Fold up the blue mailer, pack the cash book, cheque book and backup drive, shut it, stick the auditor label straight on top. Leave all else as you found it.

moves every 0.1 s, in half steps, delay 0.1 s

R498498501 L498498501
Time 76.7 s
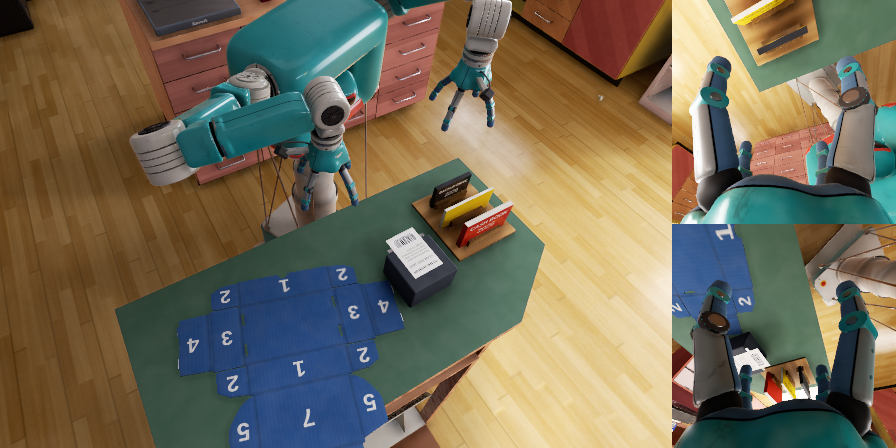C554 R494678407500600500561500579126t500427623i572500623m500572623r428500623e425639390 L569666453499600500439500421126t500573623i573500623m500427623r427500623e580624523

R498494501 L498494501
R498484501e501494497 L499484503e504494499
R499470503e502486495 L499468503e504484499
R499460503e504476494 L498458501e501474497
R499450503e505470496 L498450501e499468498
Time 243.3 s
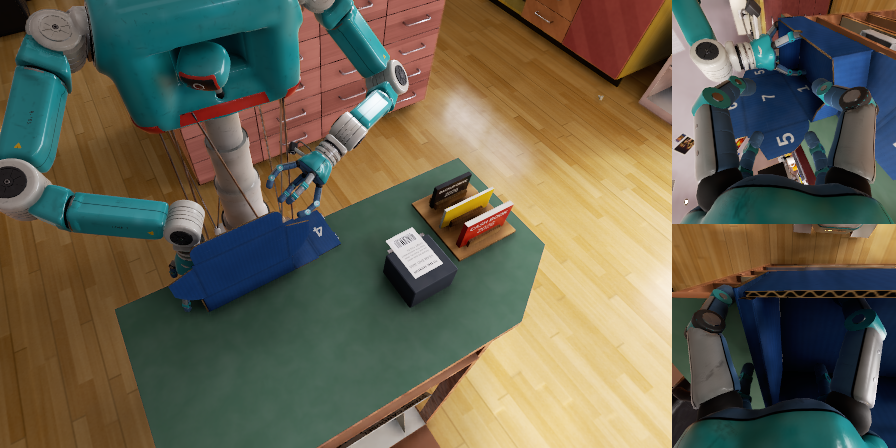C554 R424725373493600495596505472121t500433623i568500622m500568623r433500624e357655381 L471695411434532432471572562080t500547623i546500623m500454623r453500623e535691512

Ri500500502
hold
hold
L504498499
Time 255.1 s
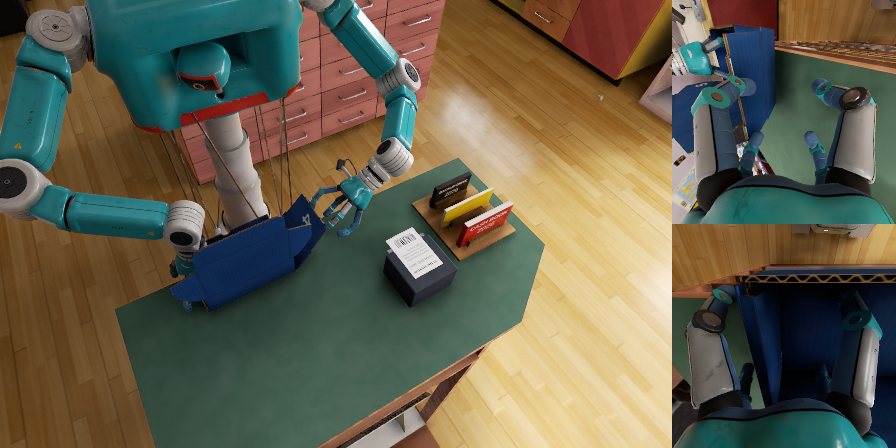C554 R424725373494600496596505472122t500433623i568500623m500568623r433500624e357655381 L493714411429559461500555583080t500546623i546500623m500454623r453500623e541685503

hold
hold
Ri497500501
hold
L494494494
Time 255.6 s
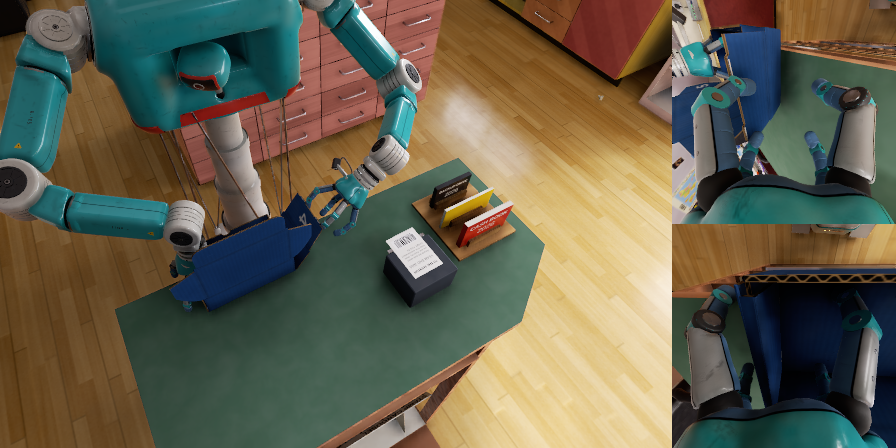C554 R424725373494600496596505472122t500433623i568500623m500568623r433500624e357655381 L491712410430561462501555584080t500546623i546500623m500454623r453500623e541684501

L478488484501500497500
L469484479502500495500
L470484481504500492500
L476488485504500494500
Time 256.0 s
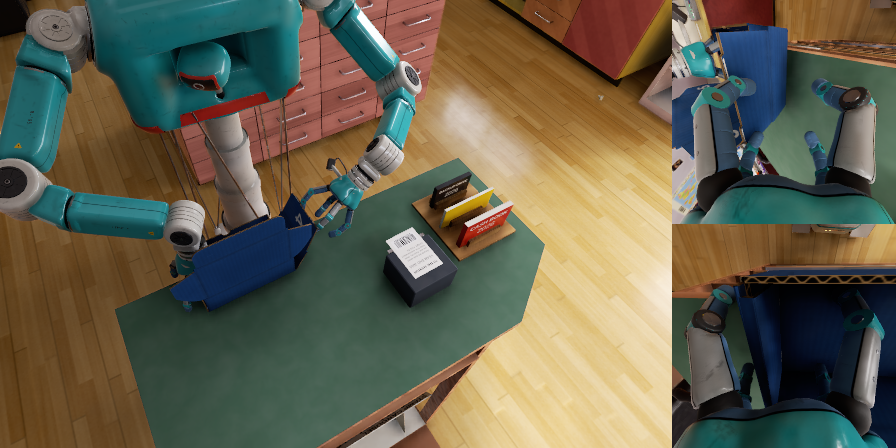C554 R424725374494600495596505472122t500433623i568500623m500568623r433500624e357655381 L487710407431562462502554584080t500546623i546500623m500454623r453500623e540683497

Ri497500502m500498500 L478490486502500495500i501500501
L478490484502500495500
L473488484504500494500
L471490483506500492500
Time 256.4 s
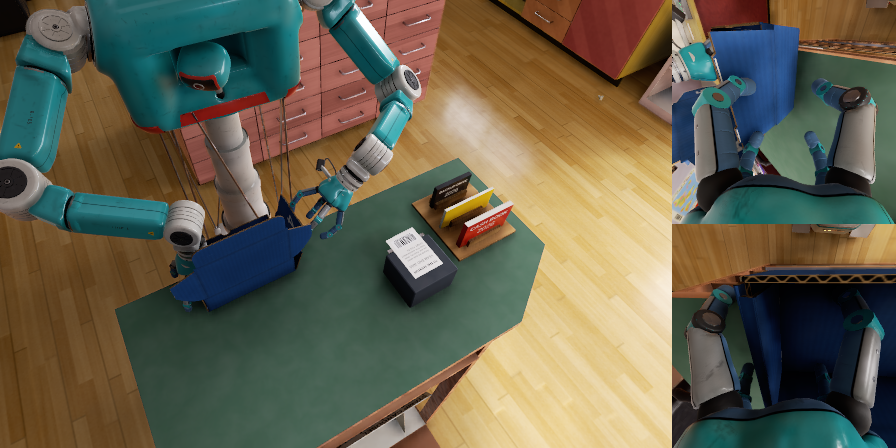C554 R424725373494600495596505472122t500433623i568500623m500568623r433500624e357655381 L482708404434566464505552585080t500546623i547500623m500454623r453500623e539682492

L470492481506500492500
Rm500498501 L471496483504500494500
L471502483
L473510484
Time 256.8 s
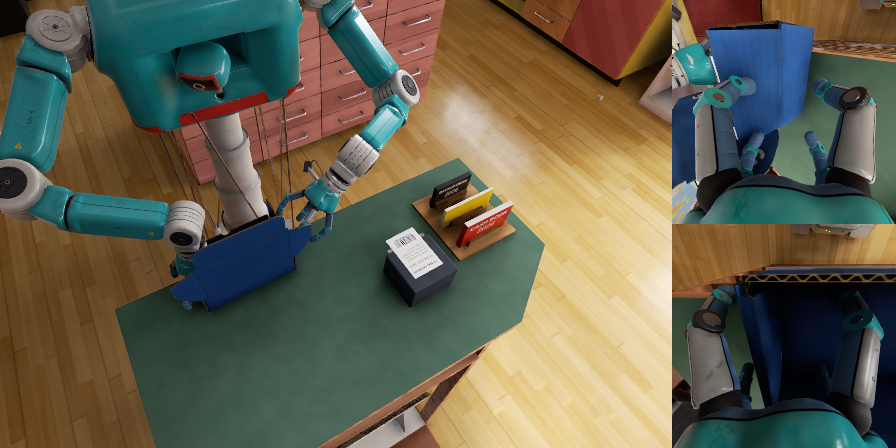C554 R424725373494600496596505472122t500433623i568500623m500568623r433500624e357655381 L476707401438571466508548587080t500546623i547500624m500454623r453500623e537681484

L476516487i500500499
Rm500498501 L479520488
Ri496500502 L481524488
L483524489
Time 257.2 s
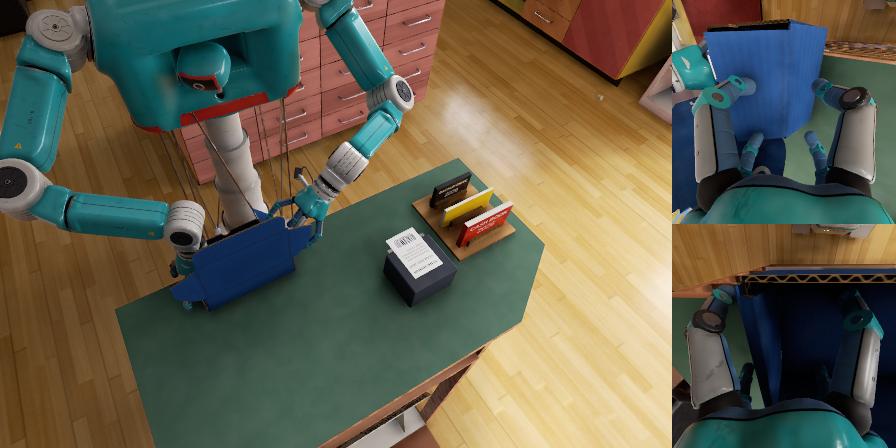C554 R424725374494600496596505472122t500433623i568500623m500568623r433500624e357655381 L471710398438571466508548587081t500546624i547500623m500453623r453500623e533682481

L487524492
L490518495
Lm500501501
hold
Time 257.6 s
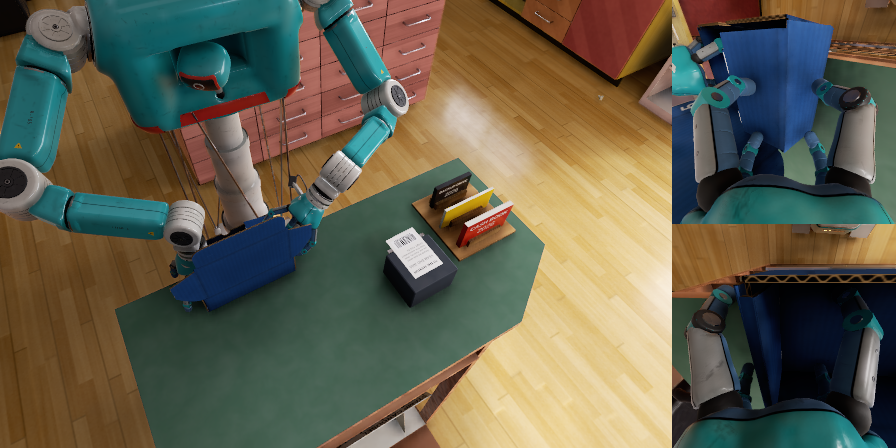C554 R424725374494600495596505472122t500433623i568500623m500568623r433500624e357655381 L468715396438571466507548587081t500546624i547500623m500452623r453500623e530684480

Lm500502501
hold
L496502495503500490500t500492499i491500500m500509500r509500500
L487504487509502478500t500488500i488500501m500512500r512500501
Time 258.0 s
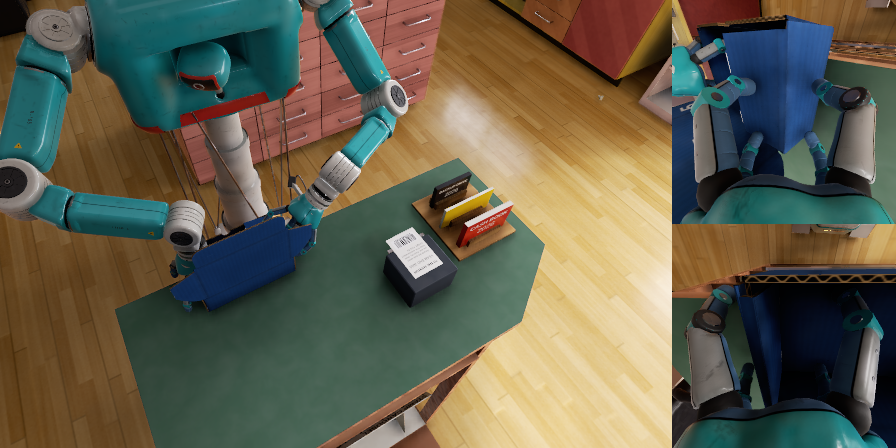C554 R424725374494600495596505472122t500433623i568500623m500568623r433500624e357655381 L468715396438571466507548587081t500546624i547500623m500452623r453500623e530684480

L483504487515502469500t500488500i488500500m500512500r512500500
L488506489517500469500t500495500i495500500m500507500r505500500
L489510491515500471500t500502500i495500500m500505500r499500500
L491512493514500474500t500493498i492500498m500508498r509500498
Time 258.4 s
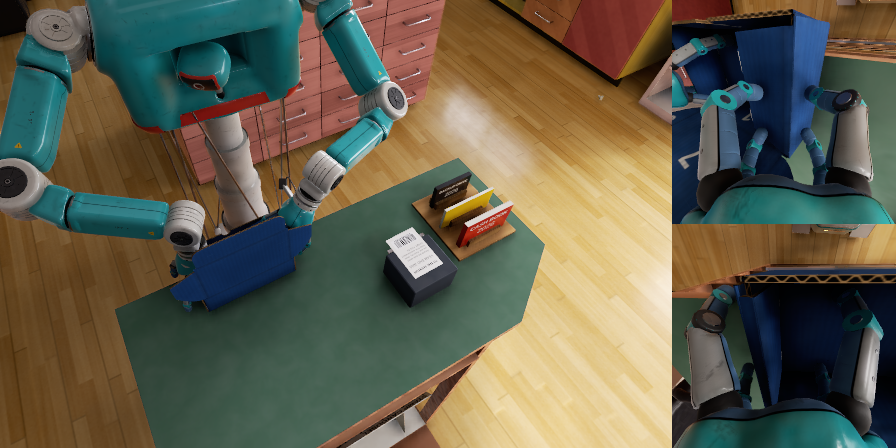C554 R424725374494600495596505472121t500433623i568500623m500568623r433500624e357655381 L466716395453584473517538591062t500537624i537500623m500462624r461500624e527679470

L492514496513500476500t500491498i492500498m500508498r510500498
L495514498513500476500i492500498m500507498
L494516496512500479500t500494499i494500499
Rm500498501 L494518496511500482500
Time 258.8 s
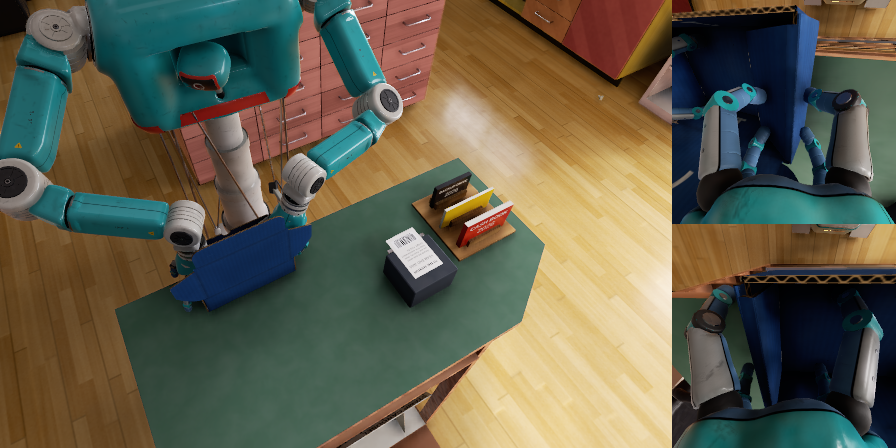C554 R424725374494600495596505472121t500433623i568500623m500568623r433500624e357655381 L466719394470594482523525594053t500534622i533500622m500468622r465500622e523674462

L497520497509500484500
L499520498508500487500t500495499i496500499m500503499r506500499
L499518498507500489500t500495499i495500499m500504499r506500499
L501518497506500492500t500491498i491500498m500508498r509500498
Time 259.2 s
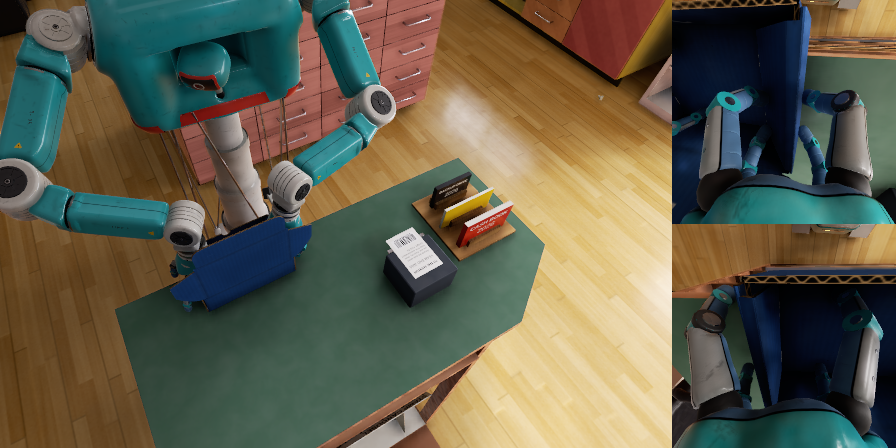C554 R424725374494600495596505472121t500433623i568500623m500568623r433500624e357655381 L466722394483598489525515596048t500532622i530500621m500471621r468500622e518671457

L501514497504500494500t500491498i490500498m500509498r510500498
Lm500507499
Lt500496500i498500500m500501501r503500500
Lt500499501i502500501m500498502r501500501
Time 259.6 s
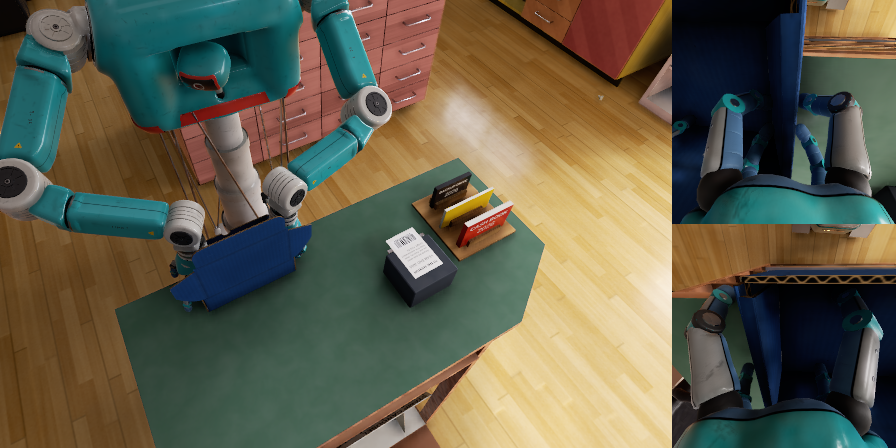C554 R424725374494600495596505472121t500433623i568500623m500568623r433500624e357655381 L466725394488599493526510596038t500527621i524500621m500476620r473500621e516671456

Rm500498500 Lt500500501i503500502m500496502r499500501
L499502498499500503500t500493497i494500498m500506498r509500497
L500502500498500505500t500487495i485500494m500515494r517500494
L502502499t500484494i481500492m500519492r520500493
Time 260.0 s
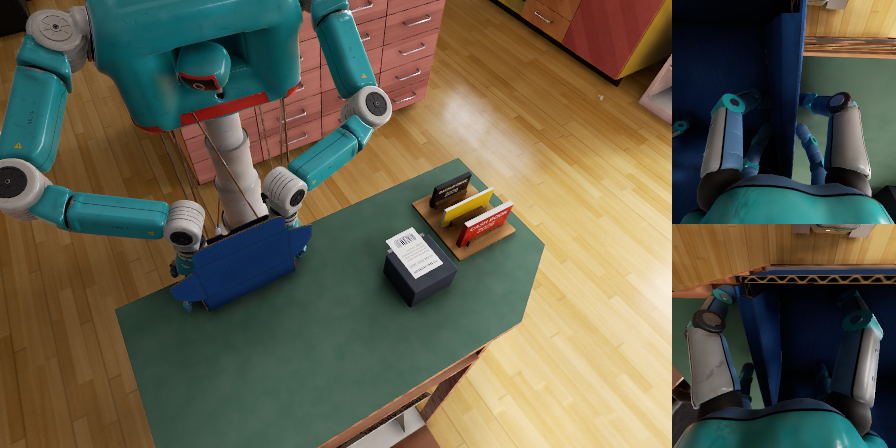C554 R424725374494600496596505472121t500433623i568500623m500568623r433500624e357655381 L466725394488599492526511596040t500527622i525500622m500474622r473500622e516671456

L504500499498502505500i482500492m501518492r520500492
L504498499496502508500t500485494i482500492m501518492r520500491
L506496500496500508500i481500491m501519491r521500491
L506494500495500510500t500486494i481500491m501519491r521500490
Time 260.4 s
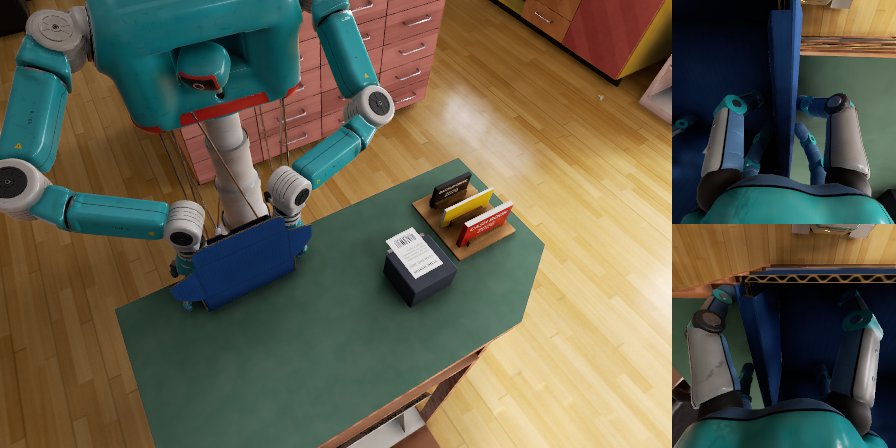C554 R424725374494600496596505472121t500433623i568500623m500568623r433500624e357655381 L467725394484598491526513596031t500523621i522500621m500479621r476500621e518672458

Rm500498501 L504492501495500510500t500487493i481500490m501519490r521500489
L504492501494500508500t500488494i482500490m501518490r520500489
L504490499494500508500t500489494i483500490m501517490r520500488
L504490499496500508500m501515491r520500488
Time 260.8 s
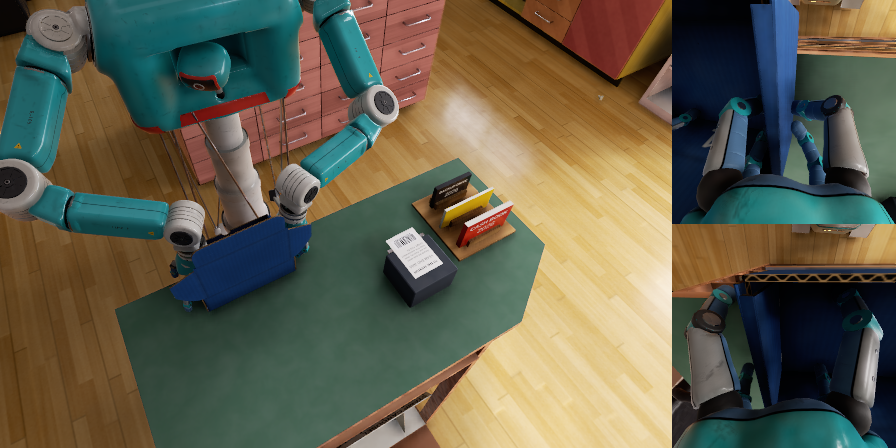C554 R424725374494600495596504472121t500433623i568500623m500568623r433500624e357655381 L468725395478597488525518595018t500517619i515500619m500485619r481500620e521673461

Lt500491495r519500489
Lt500491495i486500491m500514491r519500489
Lt500490494i485500490m500515490r520500488
Lt500489494i484500490m500516490r521500487
L500492500491500493500t500490494r520500487
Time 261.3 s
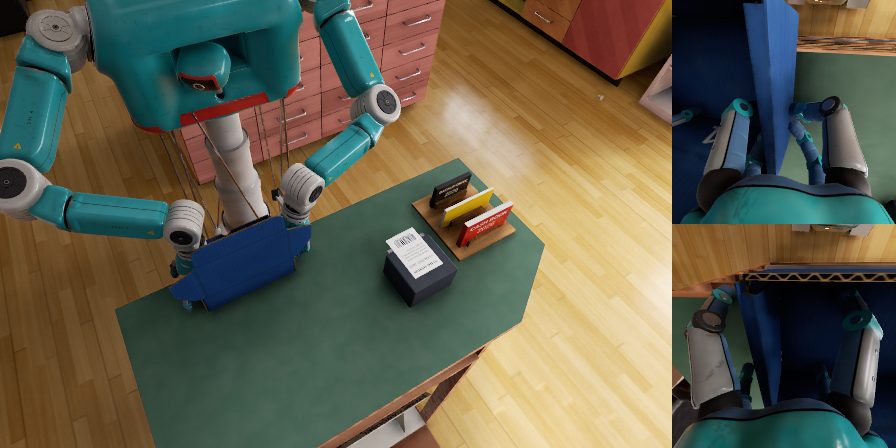C554 R424725373494600495596504472121t500433623i568500623m500567623r433500624e357655381 L469724394476596486524520595014t500514618i512500618m500487618r484500619e522674462

L501490502477500476500t500493496i489500493m500511493r516500491
R498522505m500499501 L501490502472500467500t500496498i492500495m500508495r513500493
L500490500477498470500t500498499i495500497m500507496r509500495
Ri495500502 L502494499481496475500t500499500i496499498m501505497r507499497
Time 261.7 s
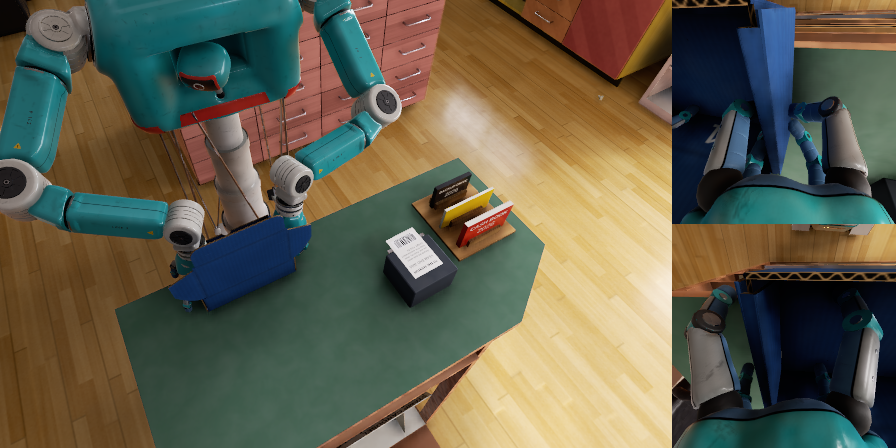C554 R424725373495600494596504472121t500433623i568500623m500567623r433500624e357655381 L469724394490596474527528592013t500513618i512500618m500487619r485500618e522674462

L502496499483496476500t500500499i497499498m501504497r505499497
L500498500481494470500t500504502i503499501m501497501r498499501
L499502498475492464500i503499501m501497501r497499501
L497506499473490465500t500499501i498499500m501502500r502499501
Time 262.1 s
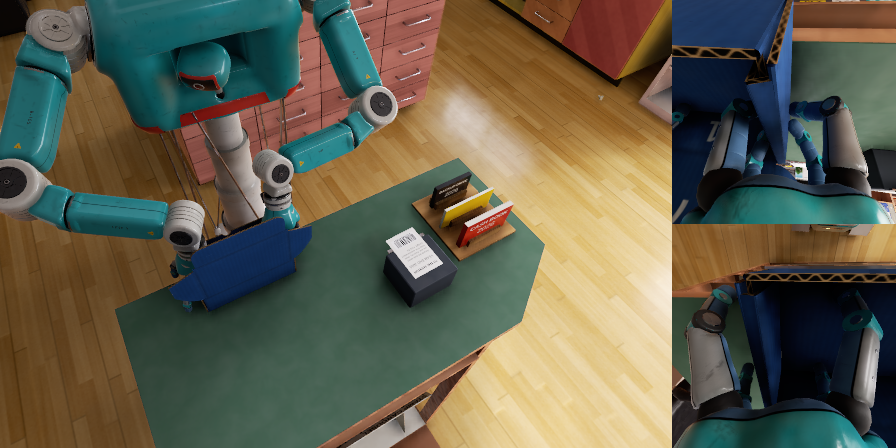C554 R424725373494600495596504471121t500433623i568500623m500567624r433500624e357655381 L469723394510592461530534589016t500516619i514500618m500486619r485500618e520674460

Rm500500501 L498512501478492472500t500496500m500504499r504500500
Rm500501500 L498514501484494478500t500499501i500500501m500500501r500500501
Ri494500502m500500499 L498514501488494485500t500499500i500500501m500501500r502500499
L498514501490496491500t500498499i498500499m500502499r504500498
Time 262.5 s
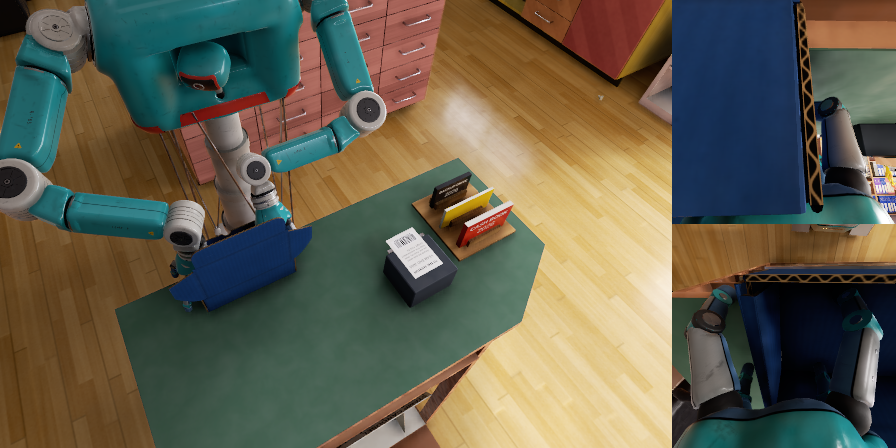C554 R424725373494600495596504471121t500433623i568500623m500567624r433500624e357655381 L469725393532579447533542584016t500515620i514500619m500486619r485500620e514676459

L499512503493498492500t500496498i496500498m500504498r506500497
L499510503t500496498i495500497m500505497r507500496
L499510503499500498500t500495498i494500497m500506497r508500496
Rm500500501 Lt500495498m500507497r509500496
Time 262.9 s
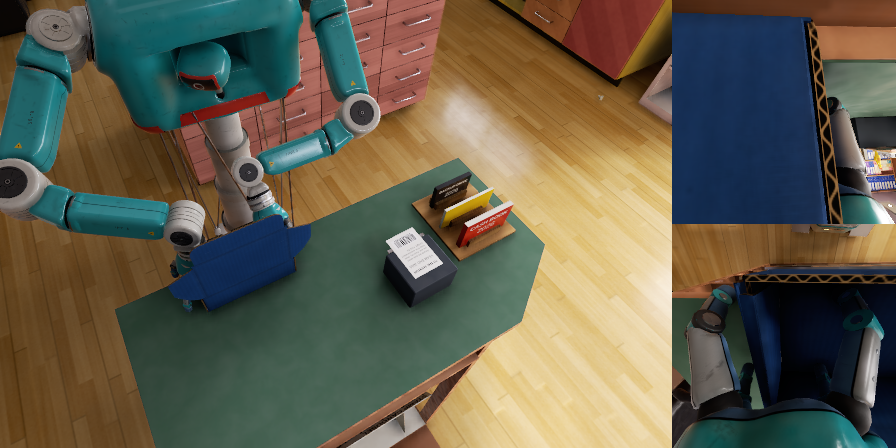C554 R424725373494600495596504471121t500433623i568500623m500568623r433500624e357655381 L469726393538574445534545583015t500515620i513500619m500487619r485500619e511677458

hold
hold
R497512503 L502502499503504503500
R497504503 L503492497509508507500
R501496496 L505484496510508511500
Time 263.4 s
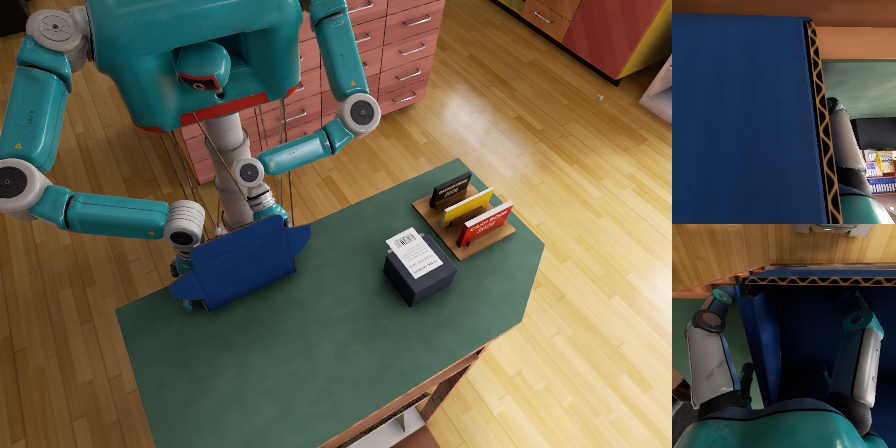C554 R424725374494600495596504471121t500433623i568500623m500568623r433500624e357655381 L469726393537576446534543584014t500515620i512500619m500487619r486500619e512677458

R503490490 L504480499509508514500t500495497m500506497
R503492490 L501484502505506509500
Lt500494497
Ri498500501 Lt500498499i500500501m500501499r502500499
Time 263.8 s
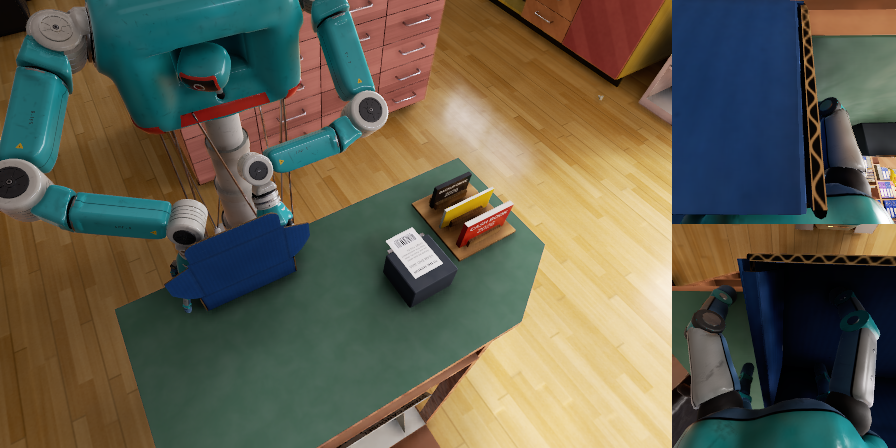C554 R425724372492599493595506471121t500433623i565500624m500568624r433500624e358654381 L470723393529582450534540585014t500515620i512500619m500487619r486500619e515675458

R498498501
hold
Ri499500500m500500499 Li499500499
L499498503
Ri500500499 L498498505
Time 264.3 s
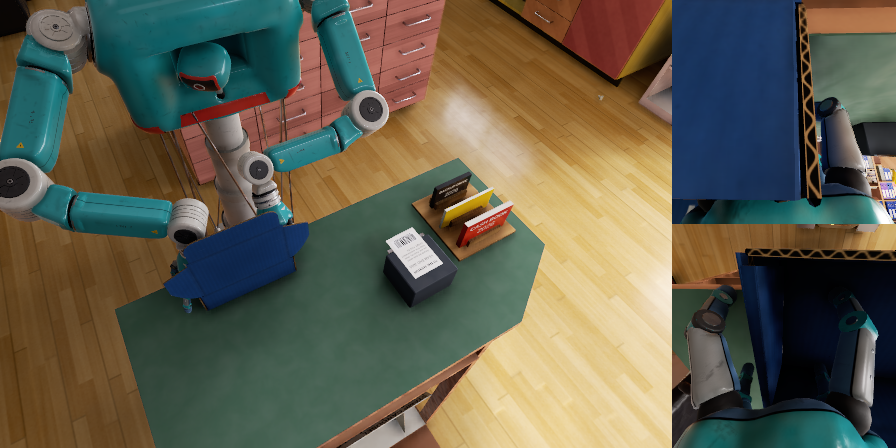C554 R425724372491599492595506471121t500433623i565500625m500568623r433500624e359654381 L470723393528582450535540585016t500515620i513500620m500487619r486500619e515675458

hold
Ri501500500
Ri502500500
Rm500500501
Ri502500499 Lm500501500 B504500500
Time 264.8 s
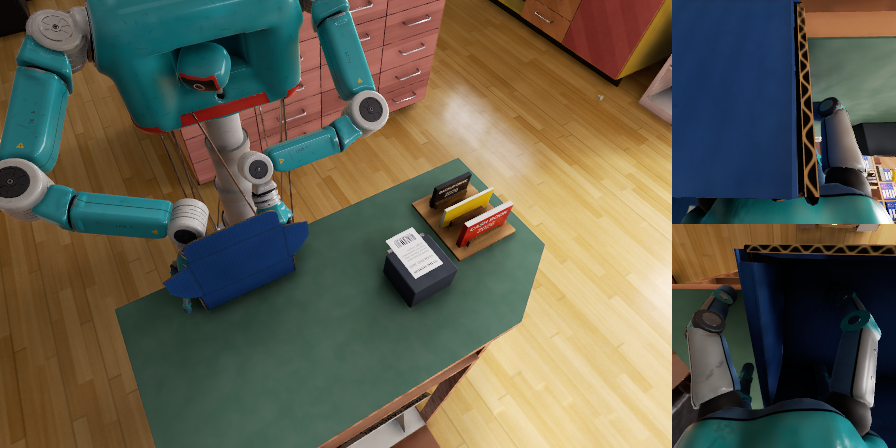C554 R425724372491599492595506471121t500433623i566500624m500567623r433500624e359654381 L470723393528582450535540585015t500515620i513500619m500487619r486500619e515675459

Lr503499499 B514500500
Lr503499499 B526500500
L502500495m500502499r503499499 B531500500
Li498499499r503499499 B524500500
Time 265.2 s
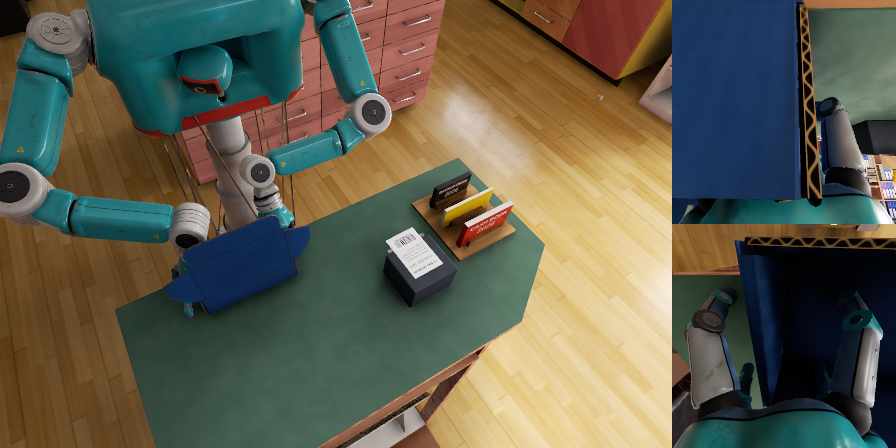C554 R427723367491599492595506471121t500433623i568500623m500567624r433500624e361654375 L472723388528582449535540585016t500515620i513500619m500486620r486500619e518675453

Rm500501499 Li498499499r503499498
Li498499499r503499498
Ri499500501m500502499 Li499499499r503499498
Li499499499r502499499
